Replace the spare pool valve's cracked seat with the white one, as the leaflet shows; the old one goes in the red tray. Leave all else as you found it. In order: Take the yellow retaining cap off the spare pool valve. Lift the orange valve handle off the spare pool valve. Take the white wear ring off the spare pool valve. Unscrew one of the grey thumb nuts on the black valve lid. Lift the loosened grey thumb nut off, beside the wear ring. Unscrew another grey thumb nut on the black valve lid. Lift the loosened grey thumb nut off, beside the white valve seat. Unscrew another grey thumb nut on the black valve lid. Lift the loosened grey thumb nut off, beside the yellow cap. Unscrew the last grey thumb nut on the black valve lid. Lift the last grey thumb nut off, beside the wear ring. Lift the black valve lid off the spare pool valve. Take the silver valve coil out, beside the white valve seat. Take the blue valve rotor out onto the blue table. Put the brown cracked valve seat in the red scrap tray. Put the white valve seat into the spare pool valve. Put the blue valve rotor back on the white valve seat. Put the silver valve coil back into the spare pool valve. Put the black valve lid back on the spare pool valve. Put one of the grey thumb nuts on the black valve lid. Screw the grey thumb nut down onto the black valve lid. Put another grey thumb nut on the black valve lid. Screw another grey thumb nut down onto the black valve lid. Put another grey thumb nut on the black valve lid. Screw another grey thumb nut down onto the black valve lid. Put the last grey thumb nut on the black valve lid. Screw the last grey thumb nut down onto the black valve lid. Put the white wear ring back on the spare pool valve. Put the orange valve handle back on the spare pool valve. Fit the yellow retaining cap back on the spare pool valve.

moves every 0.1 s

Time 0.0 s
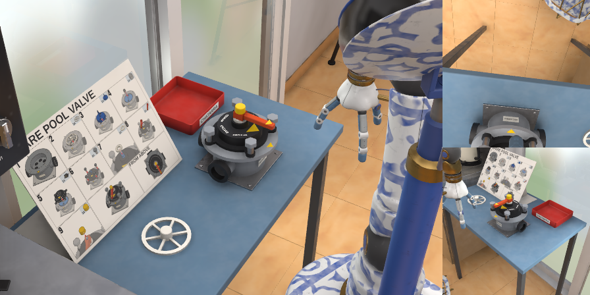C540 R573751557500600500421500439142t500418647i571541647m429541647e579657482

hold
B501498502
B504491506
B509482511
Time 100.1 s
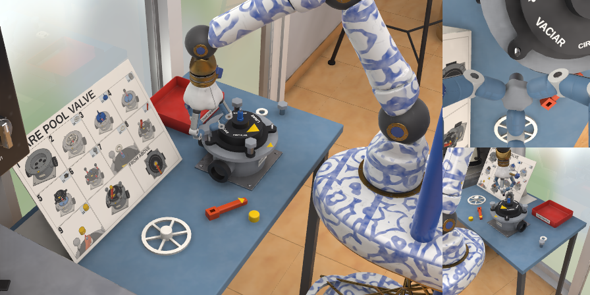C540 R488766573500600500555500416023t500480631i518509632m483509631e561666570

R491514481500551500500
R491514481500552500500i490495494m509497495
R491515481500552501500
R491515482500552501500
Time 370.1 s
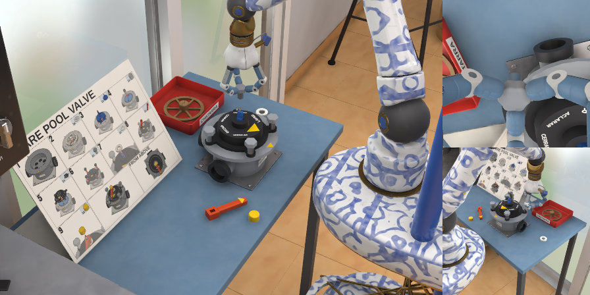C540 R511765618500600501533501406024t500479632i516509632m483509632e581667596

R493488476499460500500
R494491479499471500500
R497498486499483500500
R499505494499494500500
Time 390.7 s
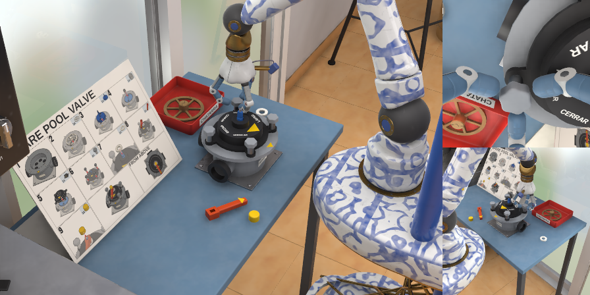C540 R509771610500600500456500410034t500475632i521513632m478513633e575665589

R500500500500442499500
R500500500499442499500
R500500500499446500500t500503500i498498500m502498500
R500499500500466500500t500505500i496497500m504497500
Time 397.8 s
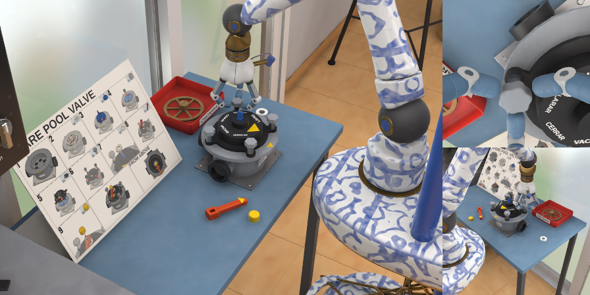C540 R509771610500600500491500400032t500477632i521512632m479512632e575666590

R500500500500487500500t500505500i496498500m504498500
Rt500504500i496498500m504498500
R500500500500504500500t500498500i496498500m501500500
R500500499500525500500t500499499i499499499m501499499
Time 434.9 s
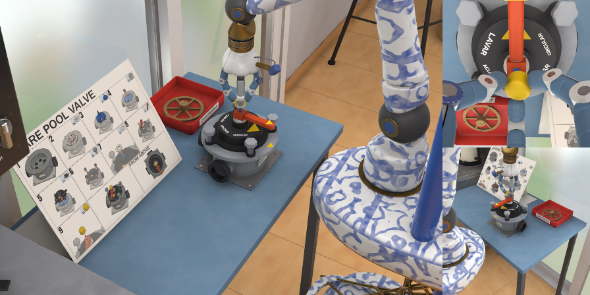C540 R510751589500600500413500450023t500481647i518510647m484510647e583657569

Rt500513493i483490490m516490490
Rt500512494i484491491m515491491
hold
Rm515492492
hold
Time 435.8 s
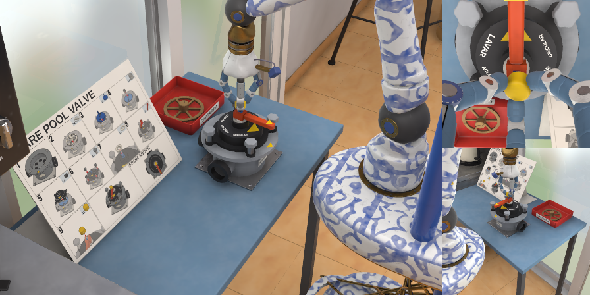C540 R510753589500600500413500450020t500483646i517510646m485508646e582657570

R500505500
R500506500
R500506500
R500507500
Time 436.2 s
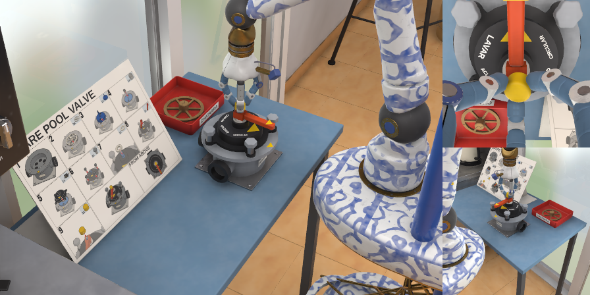C540 R510754589500600500413500450019t500483645i517510646m485508645e582657570

R500507500
hold
hold
Rt500510496m513494494
hold
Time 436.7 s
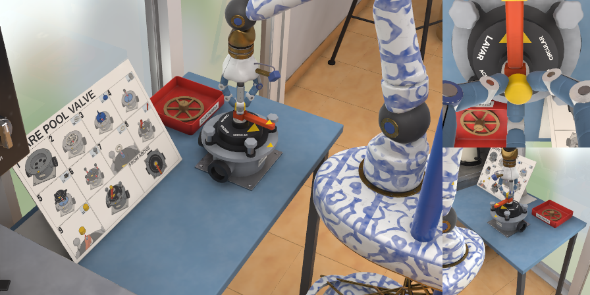C540 R510755589500600500413500450019t500484645i517510646m486508645e581658570

R500504501
R500506501
R500507501
R500507501
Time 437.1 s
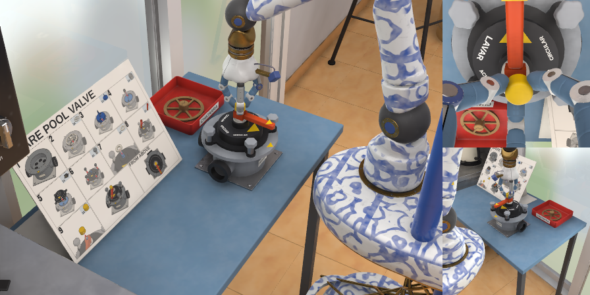C540 R510756589500600500413500450018t500484645i517510646m486507645e581658570

hold
Rt500509496i484490492m513495494
hold
hold
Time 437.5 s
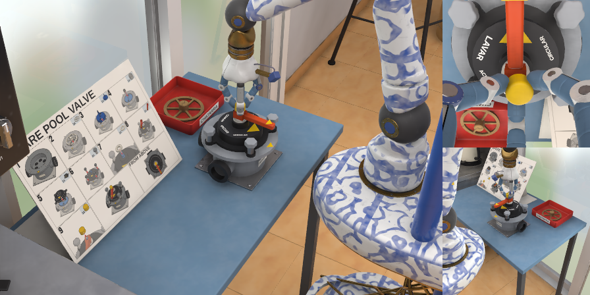C540 R510756589500600500413500450018t500484645i518510646m487508644e581658571

R501503501
R501500500i483490491m512496495
R500498500
R500497500
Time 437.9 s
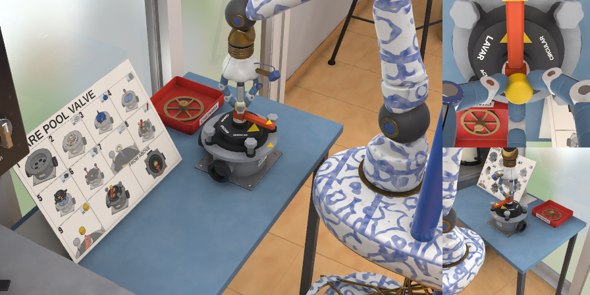C540 R510755589500600500413500450019t500484645i518509646m487508645e581658570

R500497500
hold
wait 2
R500500501
R500501502
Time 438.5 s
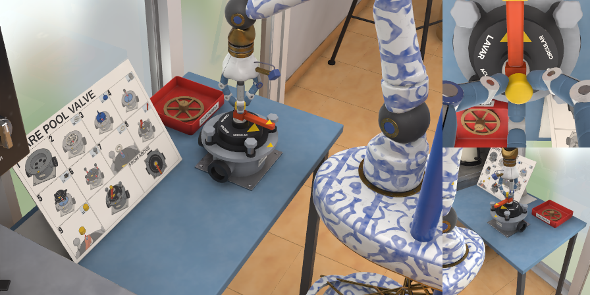C540 R510755589500600500413500450019t500484645i518509646m487508645e582658570

R501502503
R501503502
R500504500t501509496i482491490
R500505500
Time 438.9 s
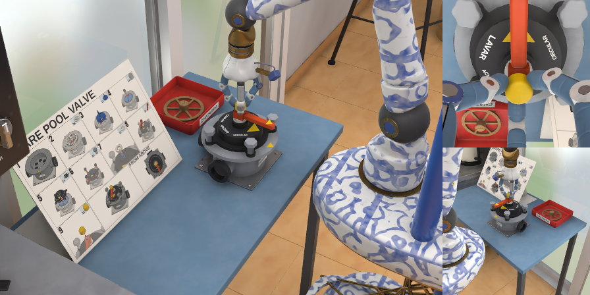C540 R510756590500600500413500450019t500484645i518510646m487508645e581658571

R500505500
R500505500
R500504500
R500502500
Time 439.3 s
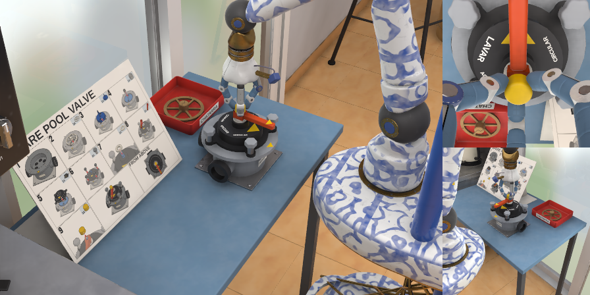C540 R510757590500600500413500450019t500484645i517510645m486508645e581658571

hold
hold
R500500500
hold
hold
hold
R500500500
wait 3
Rt501507497i488493494m509498496
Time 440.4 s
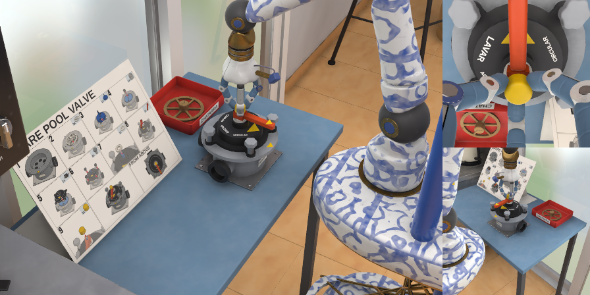C540 R510757590500600500413500450019t500484645i517510645m486508645e581658571

Rt500502499i496498499m503499499
Rt500499500i501500500m499500500
Rt500499500i501500500m499501500
Rt500498500i501501500m499501500
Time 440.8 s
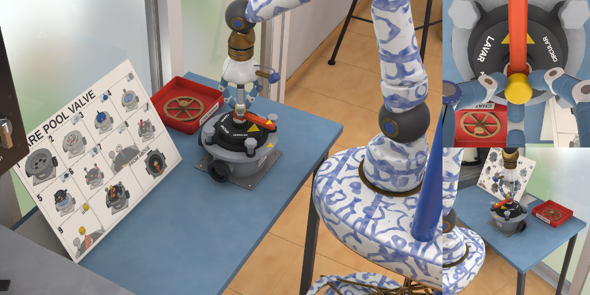C540 R510757590500600500413500450023t500482646i519511646m485509645e581658571

Rt500498500i501501500m498502500
Rt500493500i505503500m494504500
hold
Rt500495501i503502501m495503501
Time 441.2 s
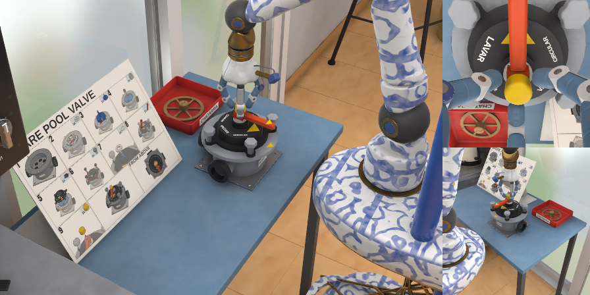C540 R510757590500600500413500450034t500475646i523513646m479512645e581658571

Rm497502501
R500499500t500498500m498501501
R500496500t500499500
R500492499
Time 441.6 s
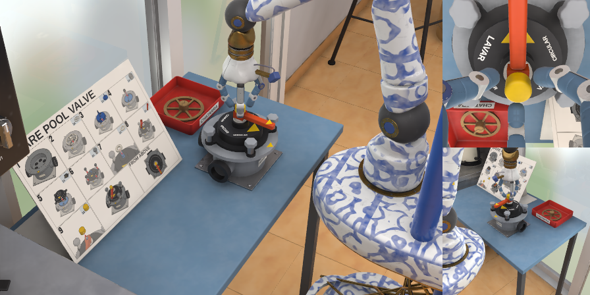C540 R510756590500600500413500450038t500473646i524514647m477513646e581658571

R500489499
R500488499
R500490499
R500493499
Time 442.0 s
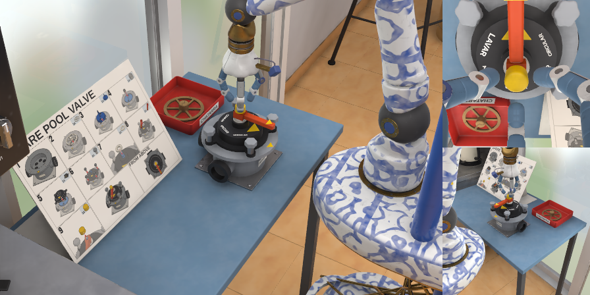C540 R510752589500600500413500450038t500473647i524514647m477513646e582657569

R500496500
hold
hold
Rt500503500i497498500m503498500
Rt500505500i495497500m504498500
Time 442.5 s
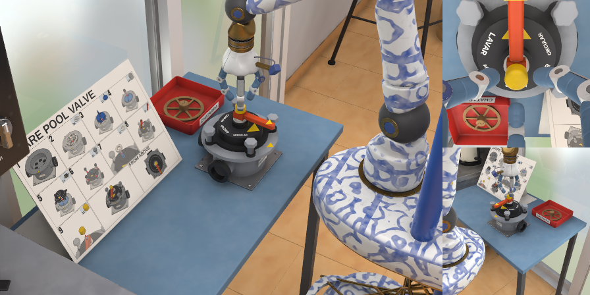C540 R510751589500600500413500450037t500474647i523513647m478513647e583657569

Rt500505500i495497500m504498500
Rt500505500i495497500m504498500
Rt500505500i495497500m504497500
Rt500505500i495497500m504497500
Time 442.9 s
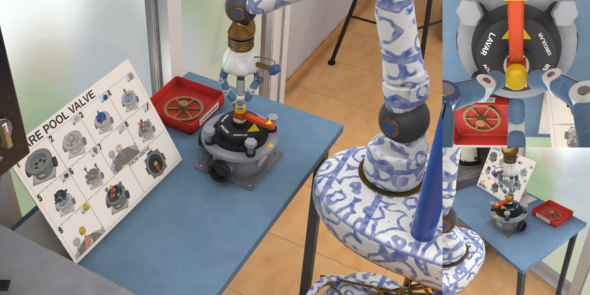C540 R510751589500600500413500450024t500481647i517510647m483510647e583657569

Rt500505500i495497500m504497500
Rt500505500i495497500m504498500
Rt500505500i495497499m505498500
Rt500505500i494497499m505498500
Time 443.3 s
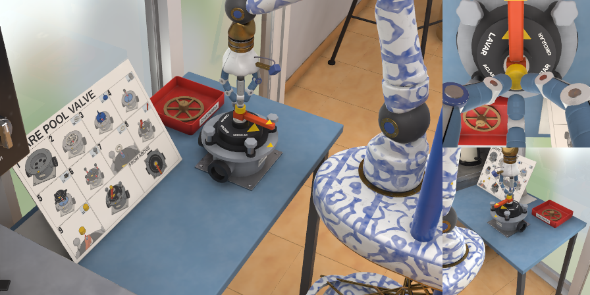C540 R510751589500600500413500450011t500487647i511506647m487507647e583657569

Rt500505500i495497500m505497500
Rt500505500i496498500m505497500
Rt500505500i496497500m505497500
Rt500505500i496498500m505497500
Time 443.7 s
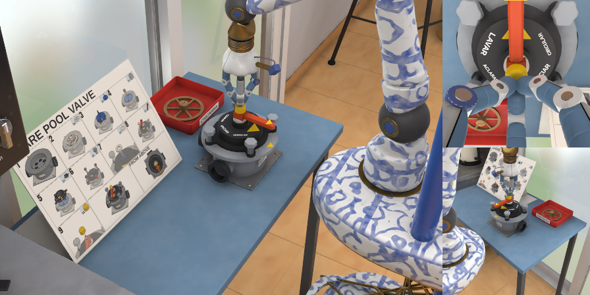C540 R510751589500600500413500450001t500492647i507504647m492505647e583657569

Rt500504498i494496497m505497497
Rt500506497i492495496m507496496
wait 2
R500502500
R500504500
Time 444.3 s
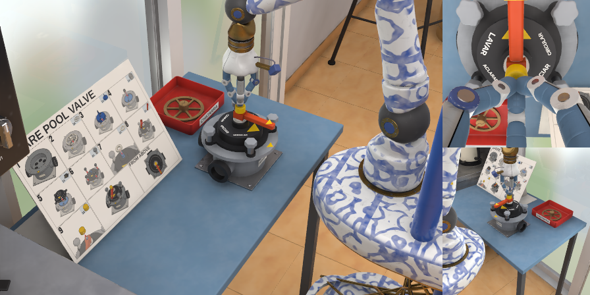C540 R510751589500600500413500450000t500493647i506504648m493504647e583657569

R500506500
R500506500i493496496
R500507500
R500510500t500510495i488494493m512493493
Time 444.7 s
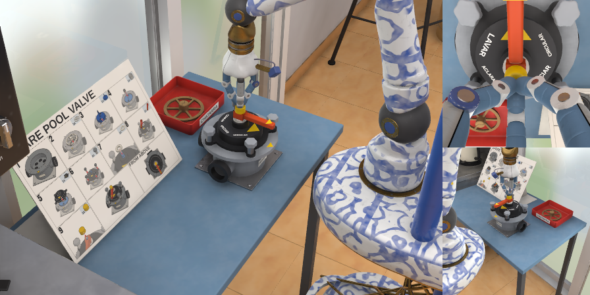C540 R510753589500600500413500450000t500493647i506503647m493504647e582657569

R500511500t500515492i482490488m518490488
R500514500t500516491i481489487m519489487
Rt500515492
Ri482489488
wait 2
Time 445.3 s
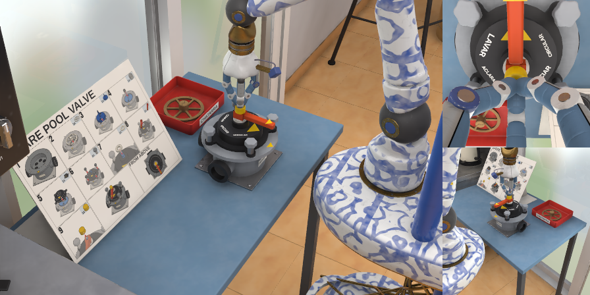C540 R510753589500600501413500450000t500494647i505503647m494504647e582657570

R500507500
R500500500t500514493i483490489m517490489
R502489498t500494502i500499500m500500501
R505478496t500454507i537521507m463521507
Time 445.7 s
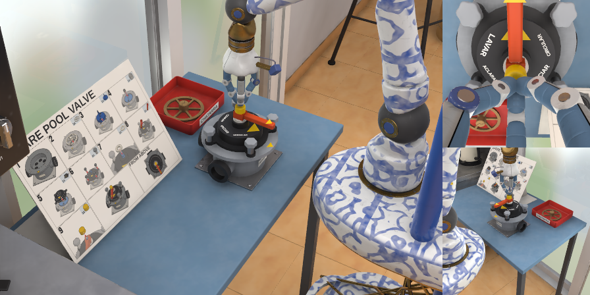C540 R511750589500600500413500450002t500489649i507504648m492504648e583657568

R511471493t500436503i562536500m439536500
R516470490t500438495i558534496m443534496
R523473486499500500500t500464492i535520492
R529478482m486508495
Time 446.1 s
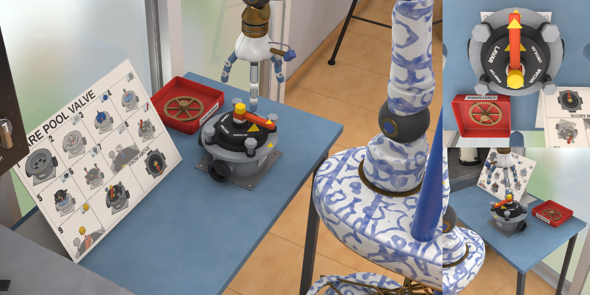C540 R519738584500600500413500450142t500420647i568539648m432540648e592654559

R533484479
R534490478t500499500
R528495483
R519499489t500501500
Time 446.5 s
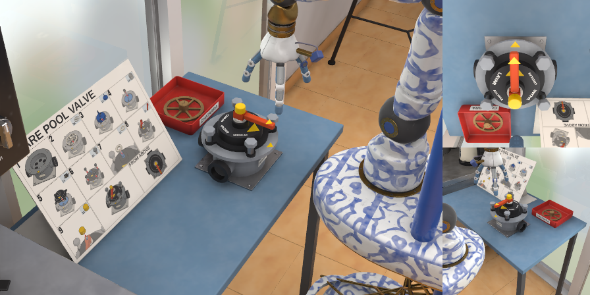C540 R532734576499600500413499450142t500417647i570541646m430541647e605654545

R509500495
R503500498
hold
hold
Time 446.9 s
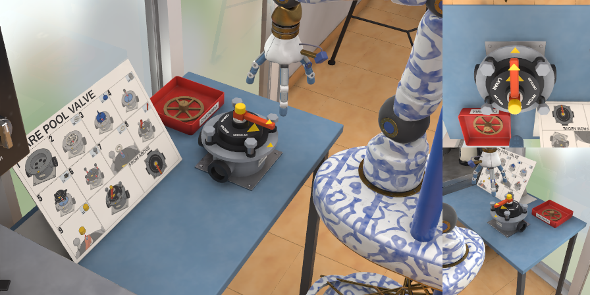C540 R534734575500600500413500450142t500418647i570541646m430541647e606655543

hold
hold
hold
hold
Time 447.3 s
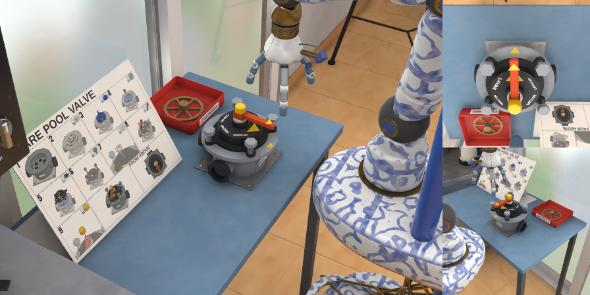C540 R534734575500600500413500450142t500418647i570541646m430541647e606655543

hold
hold
hold
hold
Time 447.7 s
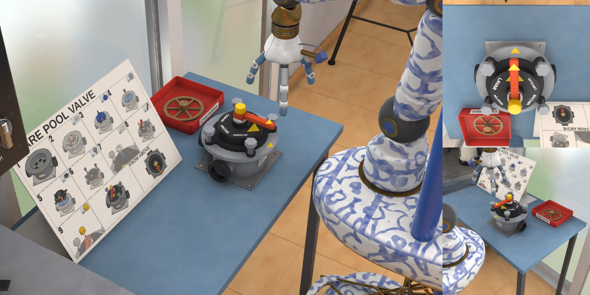C540 R534734575500600500413500450142t500418647i570541646m430541647e606655543

done
